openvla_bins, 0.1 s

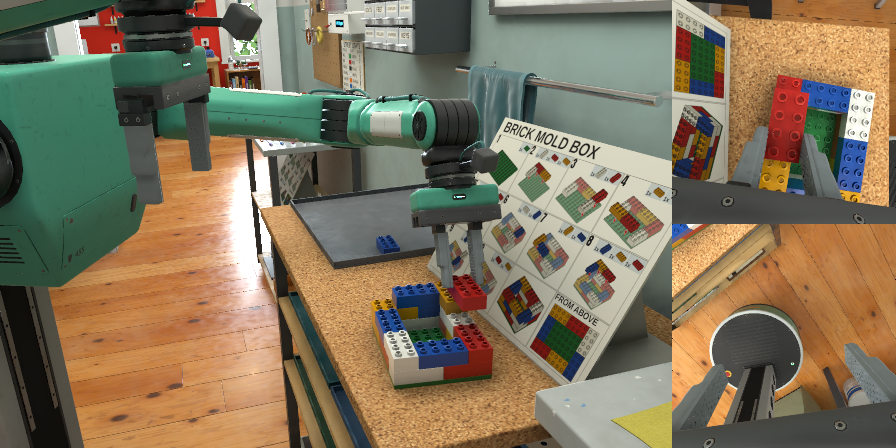R -160 -51 602, 5 94 33, -18 34 -92, 110. L 169 72 799, 9 99 -7, -99 8 -11, 30. Base. Camera 451, -5 -94 -33

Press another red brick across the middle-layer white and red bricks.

128 128 128 128 128 128 255 128 129 128 128 128 128 49 128 128 128
